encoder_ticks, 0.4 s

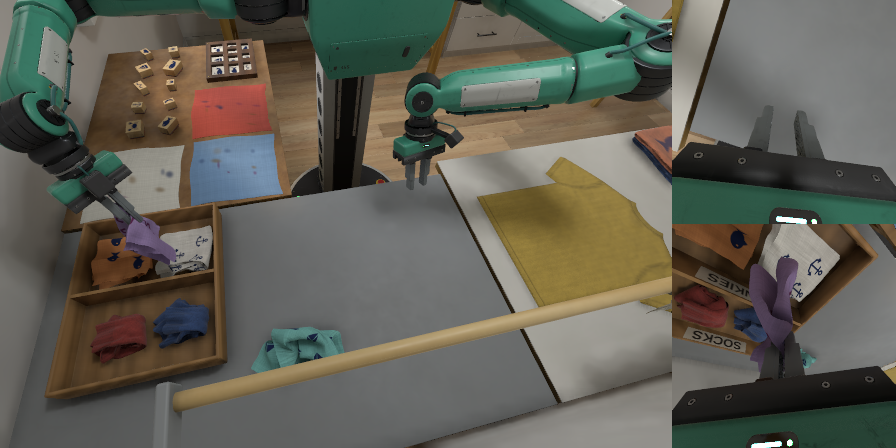R joints 99 106 -104 110 -78 67 -42, 418 -574 196, 31 28 -91, -67 74 0, 3. L joints 90 20 -111 132 -121 85 -53, 399 43 124, 33 5 -94, 18 -98 1, 26. Torso joints 652. Base. Camera 826 -283 719, -50 15 -85, 24 97 3
3173,3251,870,3298,1163,2810,1575,3,3073,2271,784,3544,672,3019,1450,26,652,0,0,2048

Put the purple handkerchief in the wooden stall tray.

3161,3295,886,3284,1114,2782,1707,6,3077,2272,787,3546,677,3020,1449,26,649,0,0,2048
